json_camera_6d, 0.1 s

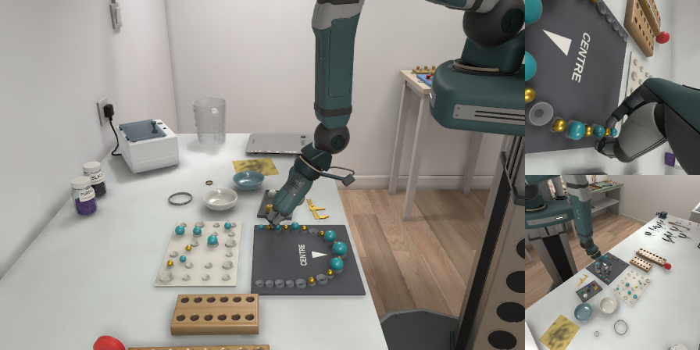R 37 108 988, -26 60 75, -61 50 -61, 10, tips 15 29 124, 15 65 125, 7 43 70. Camera 570, -1 -90 -44
{"arm": {"position": [0.037, 0.108, 0.988], "rotation": [0.745, 0.622, -0.242, -0.615, 0.498, -0.612], "gripper": 0.010, "thumb": [0.015, 0.029, 0.124], "index": [0.015, 0.065, 0.125], "middle": [0.007, 0.043, 0.070]}}

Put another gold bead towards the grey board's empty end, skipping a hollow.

{"arm": {"position": [0.016, 0.097, 0.974], "rotation": [0.719, 0.621, -0.313, -0.657, 0.461, -0.597], "gripper": 0.011, "thumb": [0.015, 0.029, 0.124], "index": [0.015, 0.064, 0.125], "middle": [0.006, 0.043, 0.074]}}
